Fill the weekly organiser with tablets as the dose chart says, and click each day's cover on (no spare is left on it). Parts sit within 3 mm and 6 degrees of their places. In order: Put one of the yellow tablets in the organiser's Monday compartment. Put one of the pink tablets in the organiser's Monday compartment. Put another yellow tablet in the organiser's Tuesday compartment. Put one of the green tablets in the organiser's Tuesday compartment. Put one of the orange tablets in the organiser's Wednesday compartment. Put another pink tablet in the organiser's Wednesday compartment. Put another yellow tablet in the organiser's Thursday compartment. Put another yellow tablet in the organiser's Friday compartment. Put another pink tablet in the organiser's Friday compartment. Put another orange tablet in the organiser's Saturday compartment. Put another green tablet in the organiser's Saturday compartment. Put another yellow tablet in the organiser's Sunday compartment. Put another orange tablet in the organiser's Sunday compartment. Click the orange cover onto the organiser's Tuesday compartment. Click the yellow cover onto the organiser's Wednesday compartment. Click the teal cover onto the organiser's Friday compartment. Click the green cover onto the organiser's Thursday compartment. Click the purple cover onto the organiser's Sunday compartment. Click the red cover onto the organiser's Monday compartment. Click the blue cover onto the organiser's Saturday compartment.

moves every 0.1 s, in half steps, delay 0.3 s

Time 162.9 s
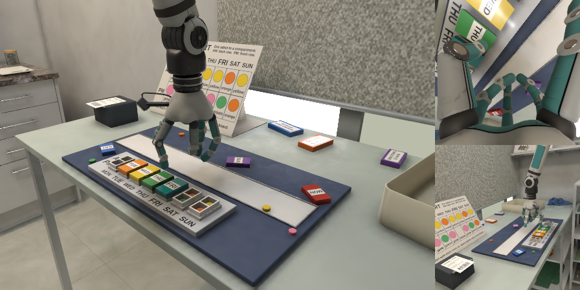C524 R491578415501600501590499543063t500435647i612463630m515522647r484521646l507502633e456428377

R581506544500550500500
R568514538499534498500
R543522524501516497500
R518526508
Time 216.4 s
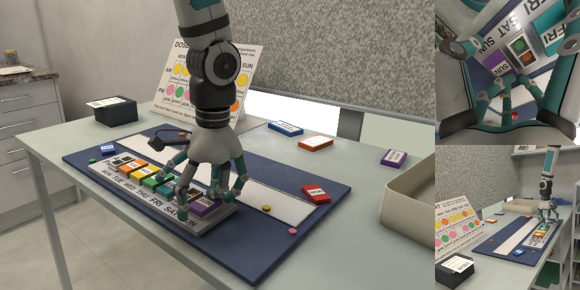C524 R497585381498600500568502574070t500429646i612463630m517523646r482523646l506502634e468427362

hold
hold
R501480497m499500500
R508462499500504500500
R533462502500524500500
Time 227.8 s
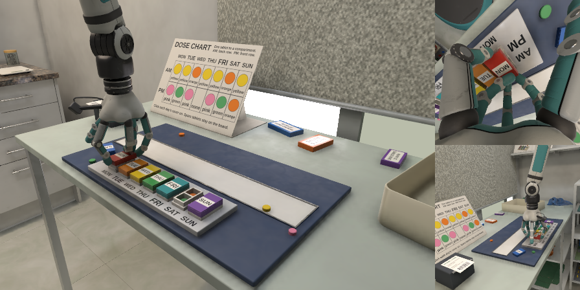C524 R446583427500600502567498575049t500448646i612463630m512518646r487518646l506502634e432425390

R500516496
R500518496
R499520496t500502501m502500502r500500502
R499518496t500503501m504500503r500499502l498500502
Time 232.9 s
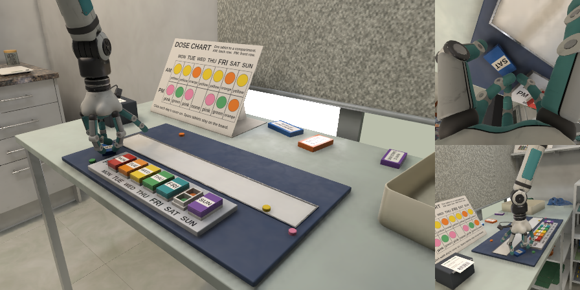C524 R426588449501600498544498410063t500435647i612463630m516521646r485521647l507502633e418436401

hold
hold
Rt500514500m497497500r502497500
hold
Rm498497500r502497500
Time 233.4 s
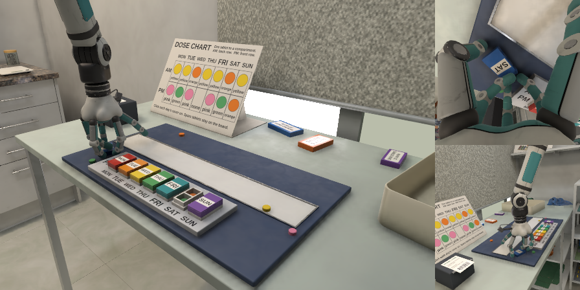C524 R426590449501600498544498410063t500435647i612463630m516521646r485521647l507502633e418437401

hold
Rt500505499m499498500r501498500
Rt500507498m499496499r502497499
Rt500509498m499495499r503495499
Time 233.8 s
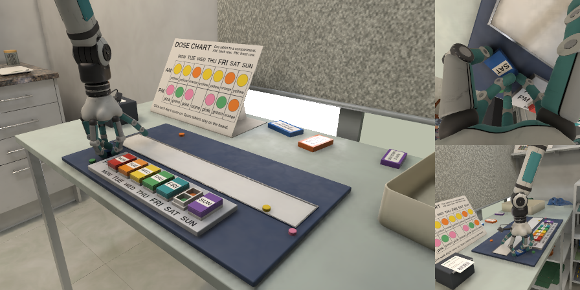C524 R426590449501600498544498410051t500447647i612463630m514519647r486519647l507502633e418437401

Rt500509498m498494498r503494498
Rt500509499m498493498r503493498
Rt500510499m498492496r502492496
hold
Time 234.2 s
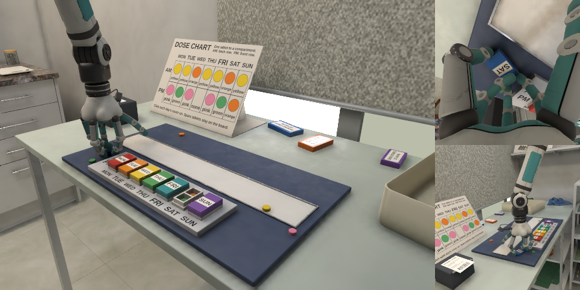C524 R426590449501600498544498410049t500448646i612463630m513519647r487519648l507502633e418437401

hold
R501478497
R504456494500498500500
R520442480500492500500
R538440460500482500500
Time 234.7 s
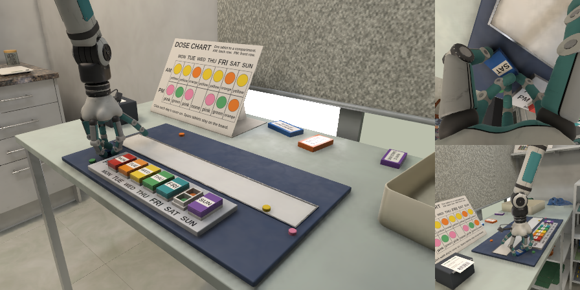C524 R426589449501600498544498410048t500448647i612463630m513518646r487518647l507502633e418436401

R557460442500460500500
R567484430500438500500
R573498427500426500500
R573500427498424501500
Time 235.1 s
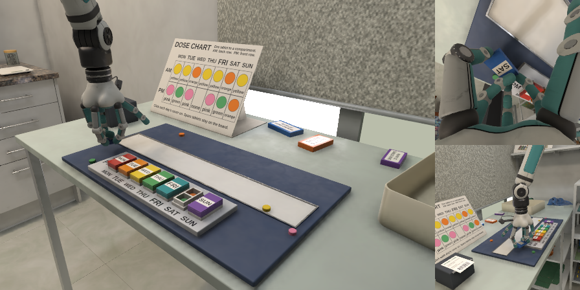C524 R432578443501600499553499416048t500448647i612463630m513518646r487518646l507502633e422425393

R572498426497424499500
R570498426499424498500
R569498429500424500500
R569498429500426500500
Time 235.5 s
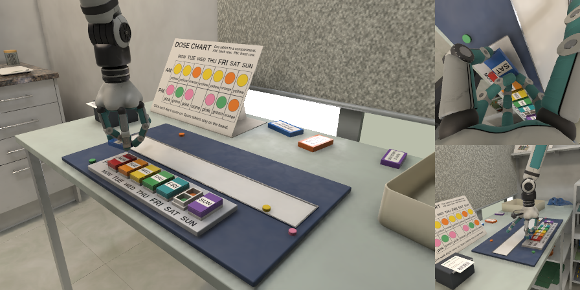C524 R448577428501600499590499456048t500448647i612463630m513518646r487518646l507502633e433421387

R568498431499428498500
R566498432499430498500
R567498434500430500500
R567498434500430500500
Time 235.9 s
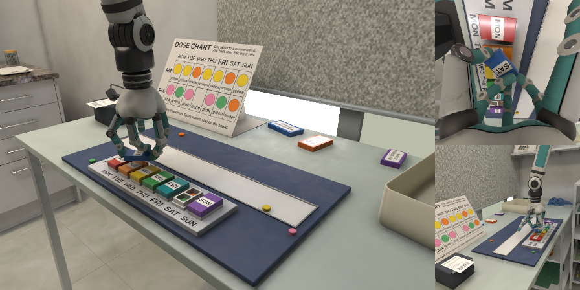C524 R463577412501600501599499512048t500448647i612463630m513518646r487518646l507502633e444419379

R565500435499438498500
R563502435499452498500
R552508446499470498500
R531516465499486498500
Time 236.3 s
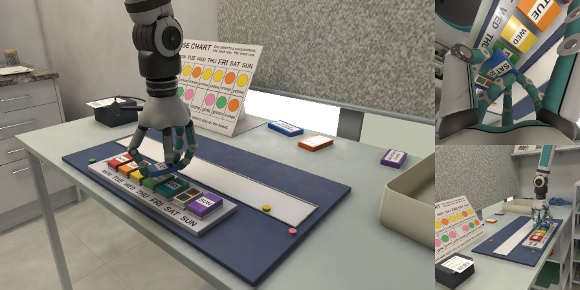C524 R478577398501600502580498560048t500448647i612463630m513518646r487518646l507502633e454419370

R514516482
R504508494
hold
hold
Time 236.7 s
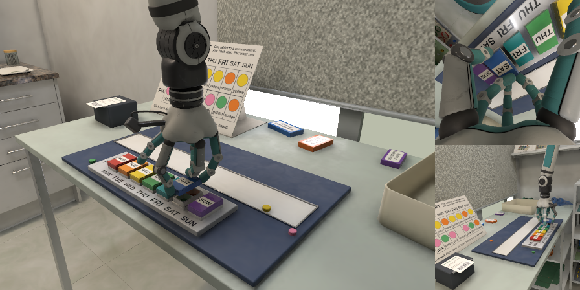C524 R488580388501600502567498574048t500448647i612463630m513518646r487518646l507502633e461421366

hold
hold
R501502497501502502500
R504506499
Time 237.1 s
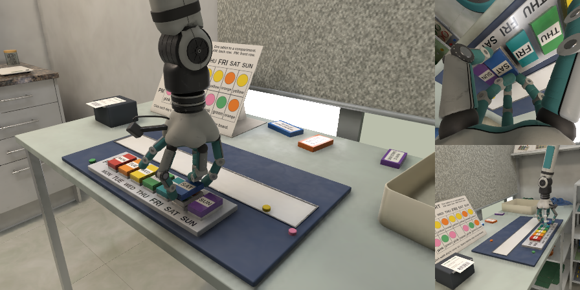C524 R488580388502600501567498574048t500448647i612463630m513518646r487518646l507502633e461422366

R504510499501500502500
R501512497
R499512498
R499512498
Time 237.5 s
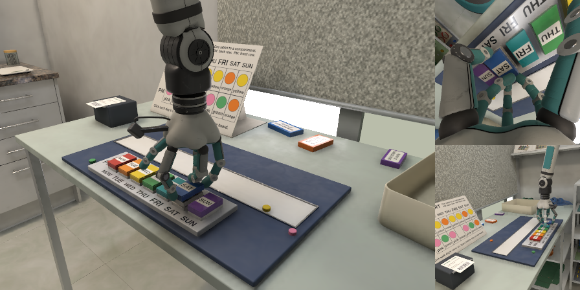C524 R489582388501600502568498574048t500448647i612463630m513518646r487518646l507502633e462423366

R499514498
R499516498
R499520496
R499522496t500503500m500501501r498501501
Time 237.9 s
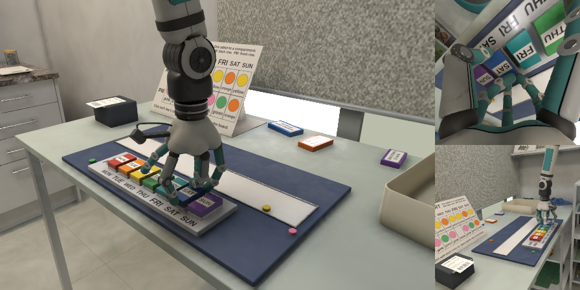C524 R489585388500600502567499574048t500448647i612463630m513518646r488518646l507502633e463425367

Rt500504500m501502502r496501502l498499503
R497510497t500505500r495501503l494498507
R497500499t500506500m502500502r494500502l492496508
R497490499t500508499m502499501r493499502l490495510
